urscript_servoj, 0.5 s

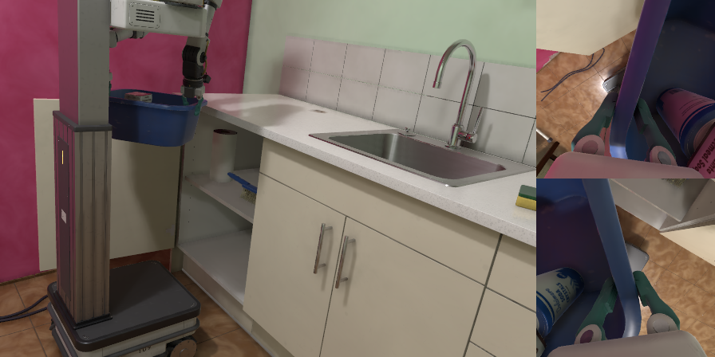R joints -36 71 7 128 8 -30 -13, 223 -5 757, 12 14 -98, 68 -73 -2, 19. L joints 42 113 -20 139 -18 -85 15, -4 239 755, 16 11 -98, 69 -72 3, 19. Torso joints 914. Camera -580 -1396 1054, 62 72 -31, 78 -61 12
servoj([-0.6252, 1.2345, 0.1190, 2.2361, 0.1472, -0.5154, -0.2297]) # right
rq_move(189) # right
servoj([0.7324, 1.9701, -0.3521, 2.4301, -0.3106, -1.4913, 0.2637]) # left
rq_move(189) # left
set_torso([0.914])

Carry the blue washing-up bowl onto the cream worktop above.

servoj([-0.6539, 1.2416, 0.1130, 2.2330, 0.1815, -0.5335, -0.2353]) # right
rq_move(254) # right
servoj([0.7315, 1.9722, -0.3338, 2.4321, -0.2713, -1.4867, 0.2383]) # left
rq_move(255) # left
set_torso([0.968])
